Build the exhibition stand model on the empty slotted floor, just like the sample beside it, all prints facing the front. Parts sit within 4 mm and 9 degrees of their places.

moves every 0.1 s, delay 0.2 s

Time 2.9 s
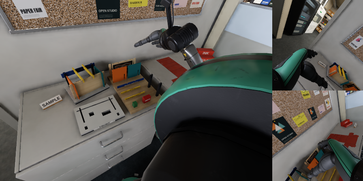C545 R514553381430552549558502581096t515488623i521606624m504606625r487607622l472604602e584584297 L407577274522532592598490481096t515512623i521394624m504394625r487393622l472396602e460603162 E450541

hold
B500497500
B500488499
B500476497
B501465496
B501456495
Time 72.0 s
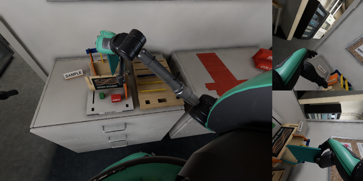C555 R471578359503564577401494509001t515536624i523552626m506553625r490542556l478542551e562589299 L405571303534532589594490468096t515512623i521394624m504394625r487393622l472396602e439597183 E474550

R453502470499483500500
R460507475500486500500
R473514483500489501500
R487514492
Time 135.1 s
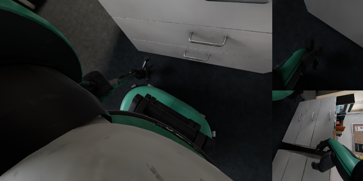C574 R620572212551570550430500571042t515518625i524575625m506576625r490540566l478539560e564477143 L466720284563573474555434449000t568412587i519469583m504369619r483355597l477469573e433591256 E534563

Lm495491493
L500499497498500498500m496490492
L500499497498500497500m497490492
L499498498499500496500m497489492r504501501
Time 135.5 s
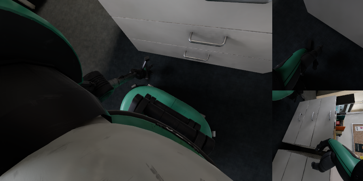C574 R620572212551570550430500571042t515518625i524575625m506576625r490540566l478539560e564477143 L466720284563573474555434449000t568412587i519469583m503369619r484354596l477469573e433591256 E534563

L498498498499500496500m497489493r505502501
L498498498499500496500m498490494
L498498499499500496500m497492496r505502501
L498498499499500496500m497493497r504501501
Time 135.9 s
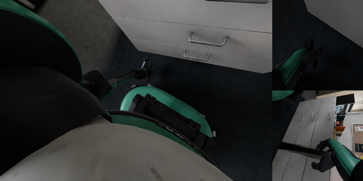C574 R620572212551570550430500571042t515518625i524575625m506576625r490540566l478539560e564477143 L465720283565571474553432449000t568412587i519469583m504368618r485353594l477469573e432591256 E534563

L499497499499500496500m495494497r504501500
L501497498498500496500m495492496
L501497498498501496500m494489494r503501500
L502497497498501496500m493487492r504501500
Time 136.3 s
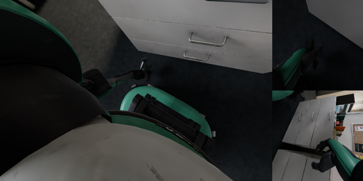C574 R620572212551570550430500571042t515518625i524575625m506576625r490540566l478539560e564477143 L464720284567570475552432449000t568412587i519469583m505371620r488354594l477469573e431591258 E534563

L502498497m494485490
Lr504501500
Lm495484489
Lm495484489r504501500
